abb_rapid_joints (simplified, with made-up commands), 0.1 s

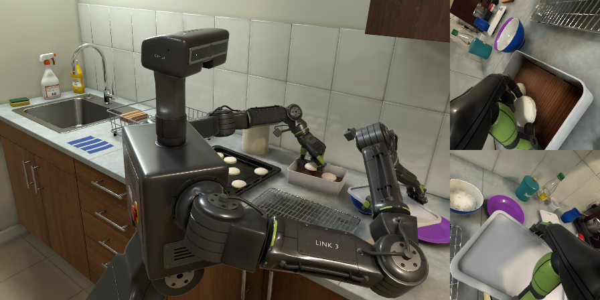R joints 77 29 -56 100 47 -101 56, 557 -123 1074, 1 -1 -100, 100 -5 1, 96, tips 16 -26 115, 22 120 115, 4 120 117, -12 120 114, -28 112 97. L joints 79 39 -71 39 109 -70 -83, 651 339 943, 20 7 -98, -32 95 0, 31, tips 15 -15 108, 16 -78 108, 6 -45 63, -11 -43 56, -22 -42 51. Torso joints 429. Base. Camera -159 -734 1575, 35 85 -40, 93 -37 3
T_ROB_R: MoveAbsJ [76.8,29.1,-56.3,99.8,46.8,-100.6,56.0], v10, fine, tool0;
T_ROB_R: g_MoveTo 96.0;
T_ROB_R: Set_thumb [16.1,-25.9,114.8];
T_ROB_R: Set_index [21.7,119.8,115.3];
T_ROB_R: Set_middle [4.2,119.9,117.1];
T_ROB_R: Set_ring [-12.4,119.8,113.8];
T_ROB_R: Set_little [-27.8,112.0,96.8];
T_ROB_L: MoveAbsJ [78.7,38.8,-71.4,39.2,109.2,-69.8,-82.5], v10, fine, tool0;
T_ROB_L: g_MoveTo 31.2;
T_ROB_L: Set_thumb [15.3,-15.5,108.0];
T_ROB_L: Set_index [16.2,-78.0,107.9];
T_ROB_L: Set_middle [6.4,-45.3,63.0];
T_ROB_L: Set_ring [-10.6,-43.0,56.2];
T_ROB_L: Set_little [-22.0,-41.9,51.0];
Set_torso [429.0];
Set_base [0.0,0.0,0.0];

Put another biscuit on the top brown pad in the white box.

T_ROB_R: Set_thumb [13.0,-23.0,115.8];
T_ROB_R: Set_index [22.2,110.8,119.3];
T_ROB_R: Set_middle [4.5,113.7,119.2];
T_ROB_R: Set_ring [-12.8,114.7,115.9];
T_ROB_R: Set_little [-27.7,112.1,97.1];
T_ROB_L: MoveAbsJ [77.3,38.3,-70.9,38.2,109.2,-68.9,-83.8], v150, fine, tool0;
T_ROB_L: g_MoveTo 16.1;
T_ROB_L: Set_thumb [14.4,-20.5,107.0];
T_ROB_L: Set_index [17.1,-72.0,106.8];
T_ROB_L: Set_middle [6.5,-45.4,63.0];
T_ROB_L: Set_ring [-10.8,-43.3,56.1];
T_ROB_L: Set_little [-21.6,-41.9,51.1];
